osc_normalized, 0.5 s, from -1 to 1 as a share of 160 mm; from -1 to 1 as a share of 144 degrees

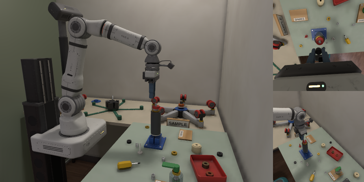R 502 35 248, -1 0 -100, 1 -100 0, 21. Camera 704 -822 465, -30 93 -22, 95 31 -1

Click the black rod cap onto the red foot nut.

[0.096, -0.034, -0.105, 0.000, 0.000, 0.000, 1.00]
